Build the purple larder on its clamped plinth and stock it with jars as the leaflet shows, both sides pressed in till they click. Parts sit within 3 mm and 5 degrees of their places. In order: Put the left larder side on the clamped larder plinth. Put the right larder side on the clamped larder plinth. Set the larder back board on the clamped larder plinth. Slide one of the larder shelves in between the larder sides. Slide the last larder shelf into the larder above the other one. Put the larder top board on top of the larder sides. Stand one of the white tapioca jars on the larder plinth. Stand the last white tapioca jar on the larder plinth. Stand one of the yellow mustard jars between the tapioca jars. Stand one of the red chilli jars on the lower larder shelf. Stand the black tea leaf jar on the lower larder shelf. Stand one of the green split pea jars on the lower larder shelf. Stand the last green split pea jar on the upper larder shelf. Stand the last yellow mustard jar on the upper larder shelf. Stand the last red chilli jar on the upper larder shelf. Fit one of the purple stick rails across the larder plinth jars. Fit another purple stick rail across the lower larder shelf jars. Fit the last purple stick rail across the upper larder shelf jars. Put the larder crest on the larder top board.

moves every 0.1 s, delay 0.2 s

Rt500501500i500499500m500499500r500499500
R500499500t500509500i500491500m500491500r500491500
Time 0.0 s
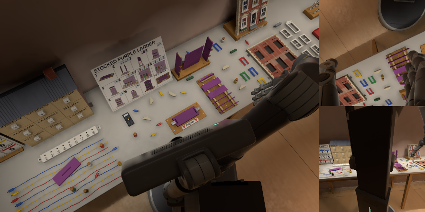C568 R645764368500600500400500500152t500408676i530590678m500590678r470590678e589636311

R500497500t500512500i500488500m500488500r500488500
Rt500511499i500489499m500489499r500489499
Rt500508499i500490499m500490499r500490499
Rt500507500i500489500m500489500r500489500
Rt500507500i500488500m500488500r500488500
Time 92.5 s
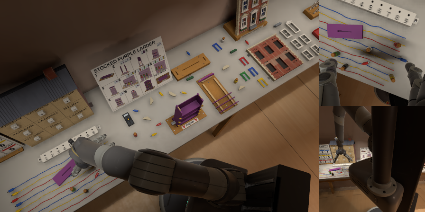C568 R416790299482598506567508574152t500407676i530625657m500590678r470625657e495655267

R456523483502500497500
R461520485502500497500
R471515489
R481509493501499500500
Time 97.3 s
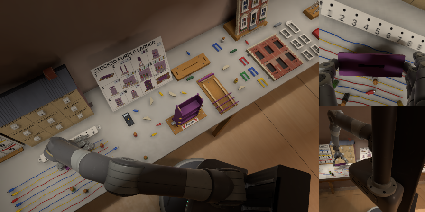C568 R396804311490599511568499574147t500413676i530599675m500583679r470595676e477680270

R534475545
R534476544500501499500
R534476544
R535476543500501499500
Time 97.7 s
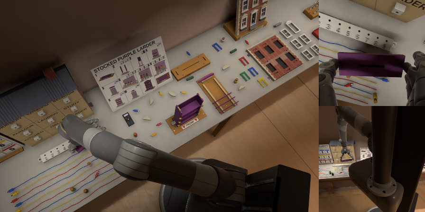C568 R412792331491599511568498573147t500413676i530599675m500583679r470595676e486667280

R536476542
R538477540500501500500
R540479537500502500500
R544481532499502499500
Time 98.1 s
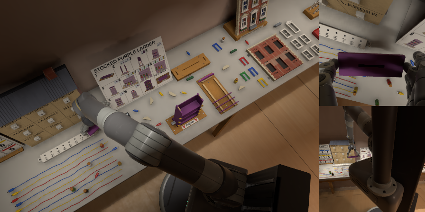C568 R430780352491599511569498572147t500413676i530599675m500583679r470595676e499657290

R547483528499503499500
R551485523500503499500
R554486519500503499500
R556487517500503499500
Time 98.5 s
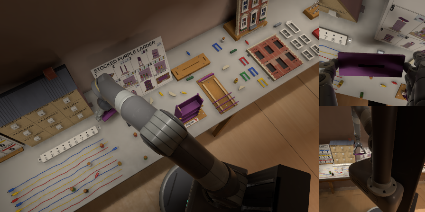C568 R450772366492599511572499569147t500413676i530599675m500583679r470595676e510649294

R557489516499504499500
R558489516499504499500
R558489515499503499500
R558489515499503499500
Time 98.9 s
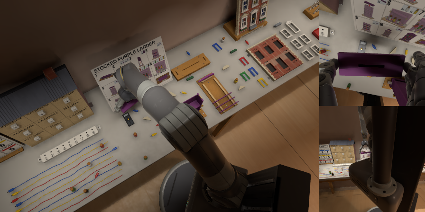C568 R472768372493599511575498566147t500413676i530599675m500583679r470595676e519644294

R557489515500504499500
R557489515500504499500
R557489514499503500500
R555492509499503500500
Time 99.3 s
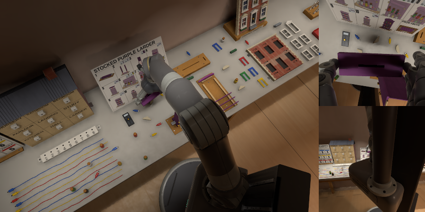C568 R498763378493599511578498562147t500413676i530599675m500583679r470595676e531638294

R552496501500504499500
R546501491500504499500
R542505482499505499500
R537509475499505499500
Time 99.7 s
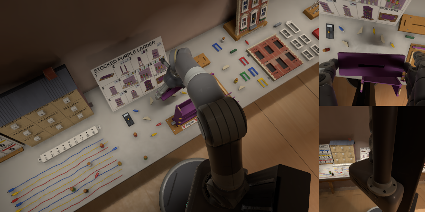C568 R525759381494599510582499558147t500413676i530599675m500583679r470595676e542634293

R530511472500504499500
R521510475500504499500
R512507482499503499500
R505504491
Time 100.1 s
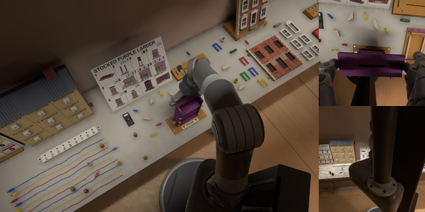C568 R539763371495599510585499553147t500413676i530599675m500583679r470595676e548632288

hold
hold
R500500500
R501502500
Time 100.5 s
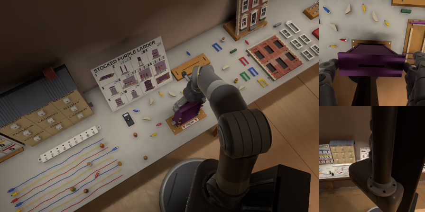C568 R542765367496599510586499550147t500413676i530599675m500583679r470595676e550631286

R501503500
R500504500
R500504500500500499500
R500504500
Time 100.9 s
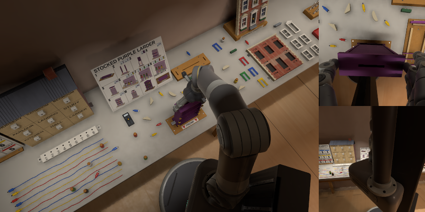C568 R543766367496599510586499551147t500413676i530599675m500583679r470595676e550631286

R500504500
R500504500
R500504500
hold
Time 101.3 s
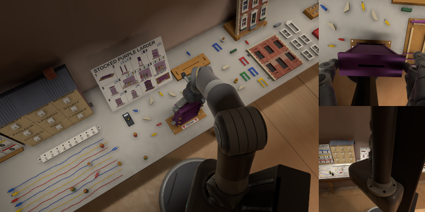C568 R543768367497600509586498551147t500413676i530599675m500583679r470595676e548632288

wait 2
Rt500508502m500487503
Rt500503501m500496501
Rt500499500m500501500
Rt500498500m500502500
Rt500497500m500503500
Rt500496501m500503501
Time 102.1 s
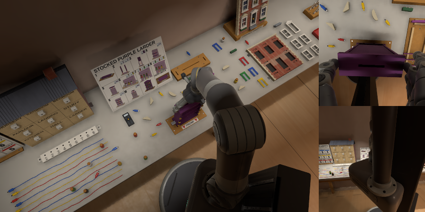C568 R543769367497599510586498551151t500411675i530599675m500585678r470595676e548632288

Ri500503498m500503500r500504498
Rt500499500i500514491m500502500r500516491
Ri500519487m500502500r500522487
Ri500519487r500522486
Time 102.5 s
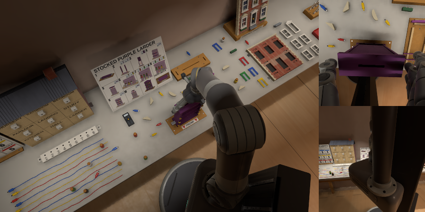C568 R543769367497599510586498551152t500407676i530600674m500589679r470597676e548632288

Rt500499500i500513490m500501500r500515489
R501496499i500508494r500508493
R502491498i500503497r500504496
R503487495i500505496r500505496
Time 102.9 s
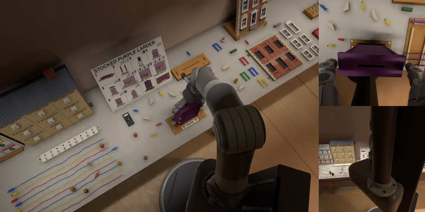C568 R543768366497599510586498551152t500407676i530621660m500590678r470621661e548632288

R504487493r500505496
R506488489r500505496
R509490486499500500500i500501499
R508492487
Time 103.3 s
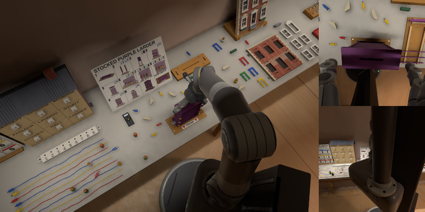C568 R544763364497599510586498551152t500407676i530624657m500590678r470624658e552630283

R505495491
R502498496
hold
hold
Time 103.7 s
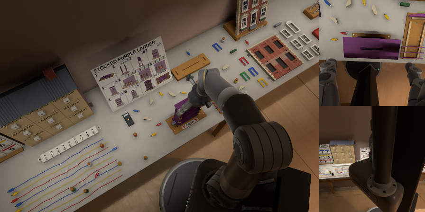C568 R547760359497600509586498551152t500407676i530625657m500590678r470625657e558628277

hold
R492497495501499501500t500504500m500496500
R482494490501497501500t500512500m500488500
R471490483502495502500
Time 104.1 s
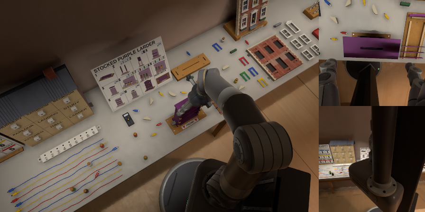C568 R546760358496599510586499551152t500408676i530625657m500589679r470625657e559628276

R461487477502494503500t500510499m500490499
R454485473502493504500t500508499m500490499
R451484472502492504500t500507499m500490499
R450484471503492504500t500506500m500489500
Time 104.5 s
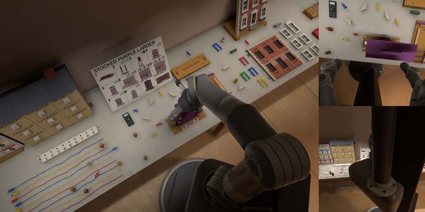C568 R529754349491599512581500558130t500421676i530625657m500575678r470625657e566627267

R450483471503492505500t500507500m500488500
R450483471502492505500t500507500m500487500
R450485471502492505500t500508500m500488500
R450487472502492505500t500508499m500488500
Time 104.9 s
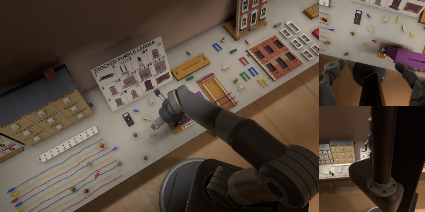C568 R509747338485598516574501567112t500428676i530625657m500563678r470625657e571627262

R449489472502492505500t500509499m500488500
R448491471502491505500t500509500m500488500
R449494471502490505500t500509500m500488500
R448496471503490506500t500510500m500488500
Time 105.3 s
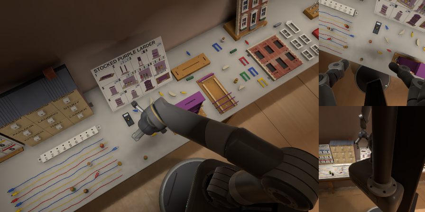C568 R486742326477596518566502575088t500437676i530625657m500548678r470625657e571627261

R448498470503490506500t500510500m500488500
R448500471503490506500t500510500m500488500
R448501471503490506500t500512500m500488500
R447501471503490506500t500512500m500495500
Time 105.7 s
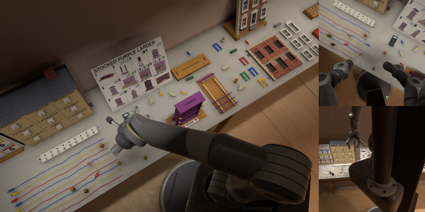C568 R463740313468593518553502585064t500447676i530625657m500534678r470625657e564627263

R448501472503490506500t500512500m500495500
R451501473503491505500t500512500
R456500476503492505500t500512500
R467500483502494504500t500512500
